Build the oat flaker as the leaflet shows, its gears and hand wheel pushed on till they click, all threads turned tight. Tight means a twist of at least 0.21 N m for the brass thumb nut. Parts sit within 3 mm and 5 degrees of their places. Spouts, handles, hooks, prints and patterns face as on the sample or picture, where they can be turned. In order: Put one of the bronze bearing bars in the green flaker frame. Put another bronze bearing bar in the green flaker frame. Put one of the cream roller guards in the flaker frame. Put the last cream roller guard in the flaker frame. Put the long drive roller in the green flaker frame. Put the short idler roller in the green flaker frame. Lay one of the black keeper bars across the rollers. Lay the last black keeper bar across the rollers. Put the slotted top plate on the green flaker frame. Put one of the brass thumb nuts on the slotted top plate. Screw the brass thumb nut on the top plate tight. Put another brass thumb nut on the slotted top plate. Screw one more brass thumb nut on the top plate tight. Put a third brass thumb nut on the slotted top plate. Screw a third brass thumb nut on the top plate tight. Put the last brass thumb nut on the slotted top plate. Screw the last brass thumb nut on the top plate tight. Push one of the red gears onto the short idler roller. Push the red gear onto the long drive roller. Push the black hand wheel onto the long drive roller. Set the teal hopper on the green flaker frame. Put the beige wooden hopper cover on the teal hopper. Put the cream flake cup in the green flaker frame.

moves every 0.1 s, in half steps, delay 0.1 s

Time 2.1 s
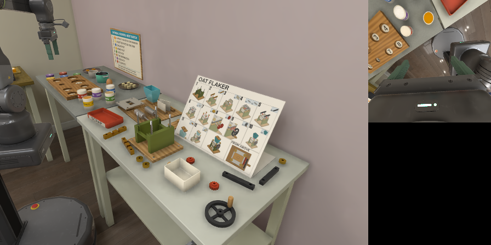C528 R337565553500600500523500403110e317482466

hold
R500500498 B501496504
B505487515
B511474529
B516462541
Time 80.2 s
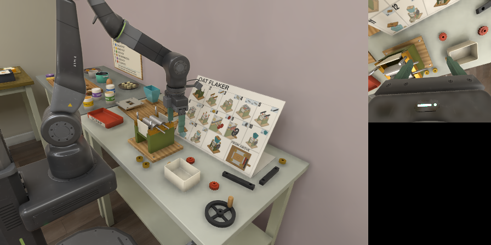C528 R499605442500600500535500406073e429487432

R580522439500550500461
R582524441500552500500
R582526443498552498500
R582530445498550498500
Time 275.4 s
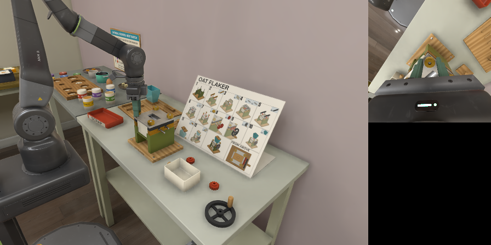C528 R455602466500600500483500599034e389484440

R498500500500570500500
R498500500500610500500
R500500500500618500500
R500500498500618500500
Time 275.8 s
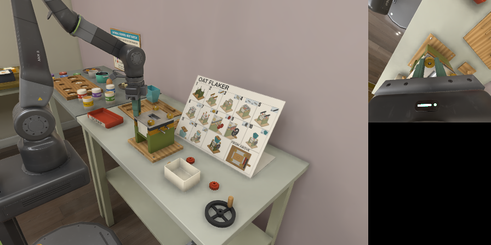C528 R455602466500600500532500595026e389484440

R500500498500616500500
R500500498500616500493
R498500498500618500500
R498500498500618500504
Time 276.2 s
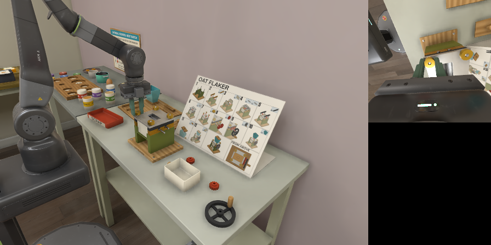C528 R455602466500600500594500534025e389484440

R498500498500618500500
R498500498500618500500
R498500498500616500500
R498500498500616500500
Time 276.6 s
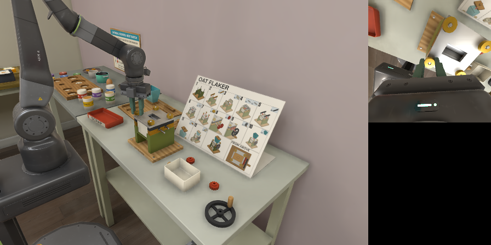C528 R455602466500600500585500447025e389484441

R498500498500618500500
R496500498500618500500
R496500498500618500500
R496500498500618500500
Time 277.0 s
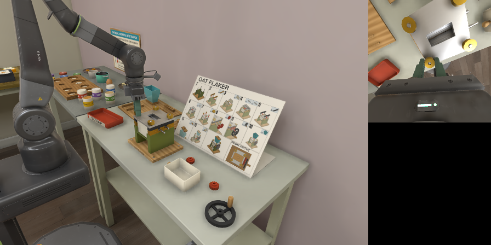C528 R455602466500600500512500401025e389484440

R496500500500616500500
R496500500500616500500
R496500500500618500500
R496500500500618500500
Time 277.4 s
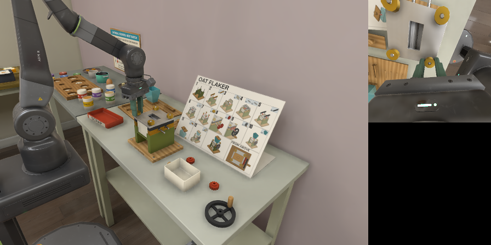C528 R455602466500600500430500429025e389484440

R498500500500618500500
R498500500500618500500
R498500500500616500500
R498500500500616500500
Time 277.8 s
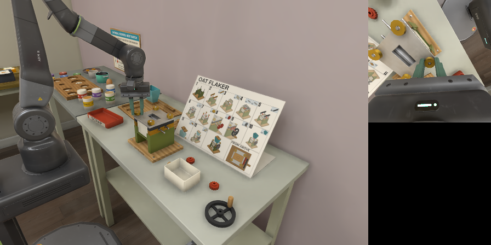C528 R455602466500600500401500510025e389484441

R498500500500610500500
R498500500500568500500
hold
R498498500500504500500
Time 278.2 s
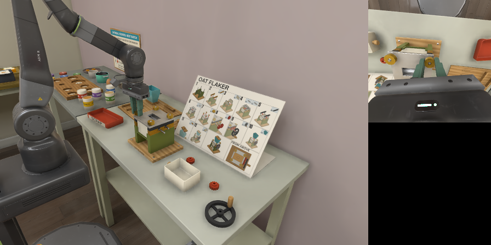C528 R455602466500600500426500567025e389484441

hold
hold
R498498500500450500510
R498498500500400500508
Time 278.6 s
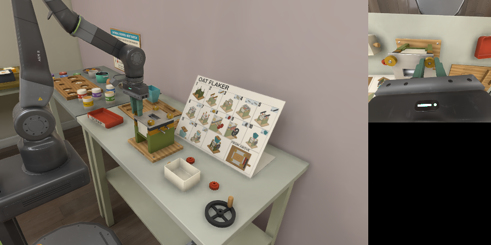C528 R455602466500600500423500564025e389484441

R498498500500384500500
R498500500500382500500
R498500500500382500500
R500498500500382500500
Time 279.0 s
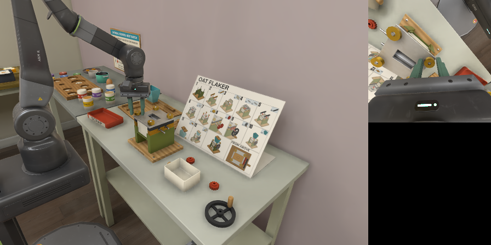C528 R455602466500600500402500481033e389484440

R500498500500384502500
R500500500500384502500
R498500500500382500500
R498500500500382500500
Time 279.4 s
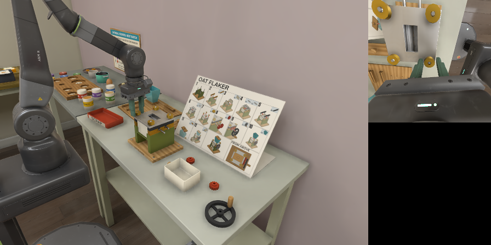C528 R455602466500600500453500411033e389484441

R498500500500384500500
R500500500500384500500
R500498500500382500500
R500498500500382500500
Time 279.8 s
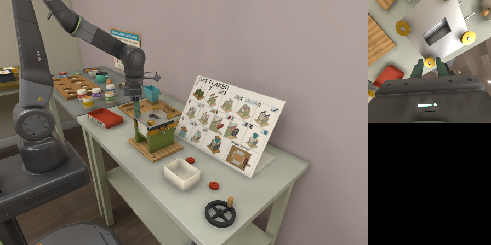C528 R455602466500600500540500408033e389484441

R498500500500384500500
R498500498500384500500
R500500498500382500500
R500498500500382500500
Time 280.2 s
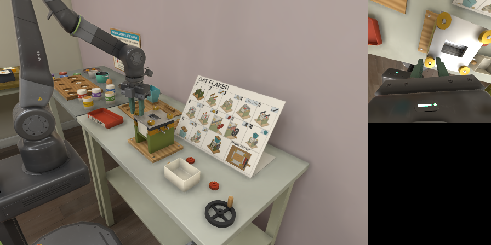C528 R455602466500600500597500474033e389484441

R498498500500382500500
R498500500500384500500
R498500500500384500500
R500500500500382500500
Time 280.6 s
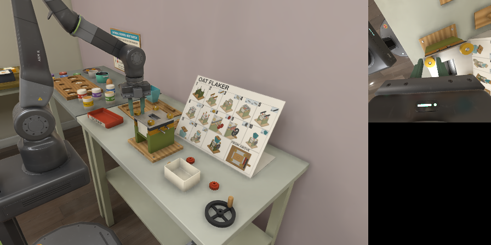C528 R455602466500600500581500559033e389484441

R500498500500382500500
R500498500500384500500
R498500500502384500500
R498500500502398500488
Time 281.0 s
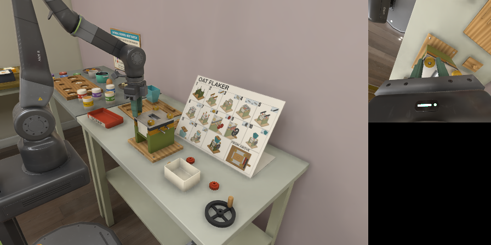C528 R455602466500600500504500600033e389484441

R498500498500482498500
R500500500500572500500
R500498500500610500500
R500500500500616500500
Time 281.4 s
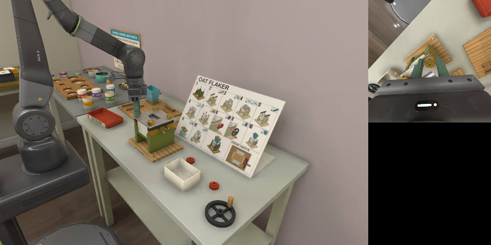C528 R455602466499600500511500599027e389484441

R500500498500616500500
R500498498500618500500
R500498498498618500490
R498500498498616500500
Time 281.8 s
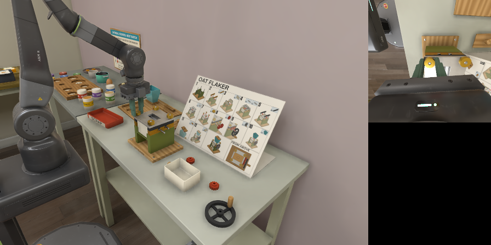C528 R455602466500600501584500554026e389484441

R498500498500616500500
R498498498500618500500
R498500498500618500500
R498500498500618500500
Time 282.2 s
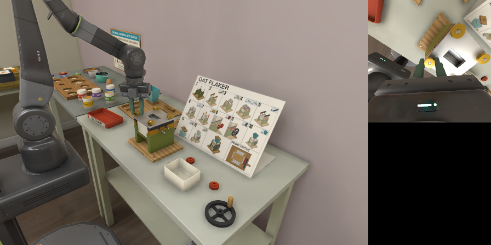C528 R455602466500600500595500468026e389484441

R498500498500618500500
R498500498500616500500
R498498500500616500500
R498498500500618500504
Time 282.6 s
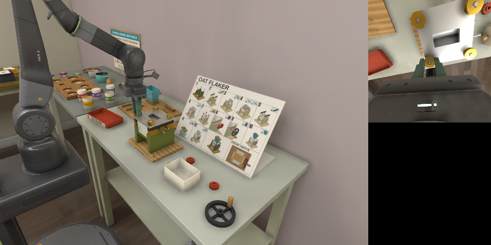C528 R455603466500600500534500406025e389484441

R498498500500618500500
R498498500500618500500
R498498498502618500500
R498498498502616500500
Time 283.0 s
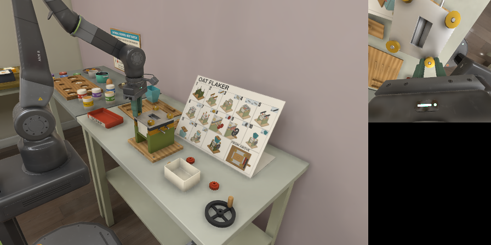C528 R455603466500600500447500415025e389484441

R498498498500616500500
R498498498500618500500
R498498498500618500500
R498498498500618500500
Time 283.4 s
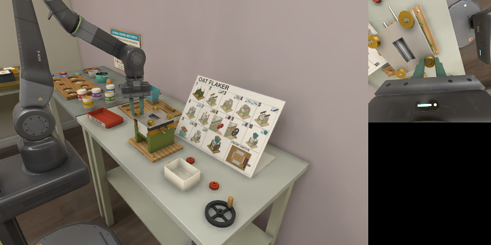C528 R455603466500600500401500488025e389484441

R498498498500618500500
R498498498500600500510
R498498498500518500508
R498498498500430500500
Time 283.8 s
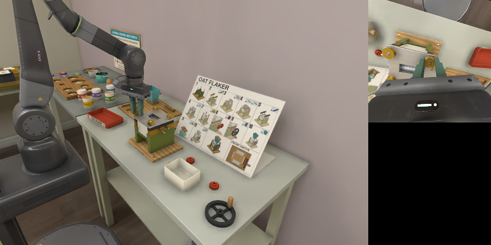C528 R455603466500600500419500558025e389484441

R498498498500390500500
R498498500500380500500
R498500500500380500500
R500500500500382500500
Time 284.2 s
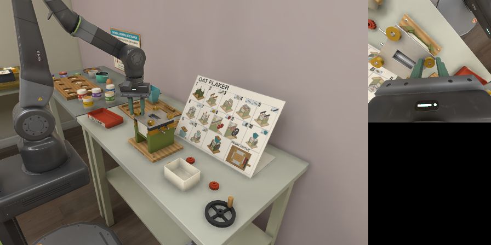C528 R455602466500600500402500481033e389484441

R500500500500384500500
R498500500500384500500
R498500500500382500500
R500498500500382500500
